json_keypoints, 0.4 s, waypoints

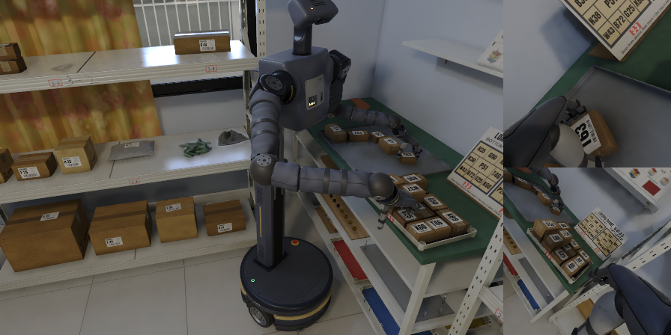R 559 -195 246, 3 13 -99, 23 96 14, 96, tips 15 -12 123, 21 106 124, 4 106 125, -13 107 122, -28 104 102. L 340 593 35, 0 0 -100, -79 -61 0, 70, tips 16 -3 125, 21 -88 126, 4 -88 125, -12 -88 121, -27 -87 109. Base. Camera 807 -1077 940, -60 61 -52, 73 68 -4
{"right": {"points": [555.1, -210.7, 364.6, 545.4, -250.6, 237.8, 571.9, -138.7, 253.7], "thumb": [15.0, -12.1, 123.0], "index": [21.1, 105.7, 124.2], "middle": [4.0, 106.4, 125.3], "ring": [-12.5, 106.7, 121.6], "little": [-28.2, 104.4, 102.2]}, "left": {"points": [339.7, 593.2, 155.3, 304.8, 565.4, 35.1, 375.8, 620.7, 35.4], "thumb": [15.7, -3.4, 124.6], "index": [21.0, -88.3, 125.7], "middle": [4.0, -88.4, 125.4], "ring": [-12.2, -87.8, 121.4], "little": [-27.4, -86.6, 109.1]}, "base": [0.0, 0.0, 0.000]}

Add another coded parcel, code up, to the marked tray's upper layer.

{"right": {"points": [555.1, -209.7, 364.3, 545.4, -249.7, 237.6, 572.1, -137.9, 253.3], "thumb": [14.9, -12.0, 123.1], "index": [21.1, 105.6, 124.3], "ring": [-12.6, 106.7, 121.6], "little": [-28.2, 104.3, 102.2]}, "left": {"points": [341.5, 592.6, 166.6, 310.8, 569.7, 46.9, 370.3, 615.3, 46.3], "thumb": [15.4, -19.0, 124.3], "index": [21.0, -80.3, 125.7], "middle": [4.0, -84.5, 125.4], "ring": [-12.2, -85.3, 121.4], "little": [-27.2, -85.5, 109.4]}}
